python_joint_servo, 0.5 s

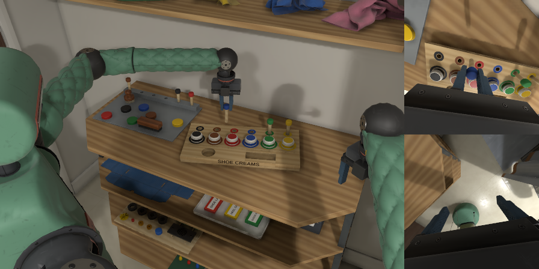R joints 70 48 -52 107 -97 115 -127, 752 -288 1079, 0 0 -100, 0 -100 0, 110. L joints 84 55 -86 91 86 -89 83, 844 405 930, 0 0 -100, 73 -68 0, 24. Torso joints 641. Camera 101 -636 1773, 41 68 -61, 84 -54 -5
right.servo_j([1.227, 0.842, -0.906, 1.866, -1.693, 2.014, -2.224])
right.gripper.move(0.110)
left.servo_j([1.467, 0.965, -1.504, 1.591, 1.505, -1.548, 1.447])
left.gripper.move(0.024)
torso.move(0.641)

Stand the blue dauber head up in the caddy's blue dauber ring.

right.servo_j([1.223, 0.845, -0.906, 1.871, -1.695, 2.010, -2.223])
left.servo_j([1.453, 0.786, -1.505, 1.453, 1.481, -1.535, 1.488])
left.gripper.move(0.020)
torso.move(0.644)
